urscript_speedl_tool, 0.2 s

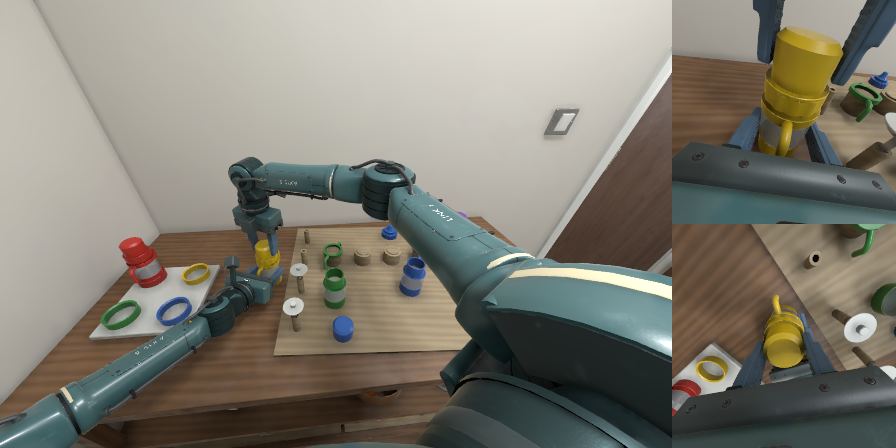R -192 389 466, -1 100 1, 93 1 -37, 49. L -193 470 465, 23 30 93, 97 1 -24, 57. Base. Head -35 34. Camera 1335, 0 56 83, 100 0 0

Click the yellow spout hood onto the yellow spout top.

speedl(in_tool([0.001, -0.002, 0.026, 0.00, 0.00, 0.00]), a=5) # right
rq_move(165) # right
speedl(in_tool([0.000, 0.000, 0.000, 0.00, 0.00, 0.00]), a=5) # left
rq_move(145) # left
set_base([0.000, 0.000, 0.00])
set_head([0.00, 0.00])
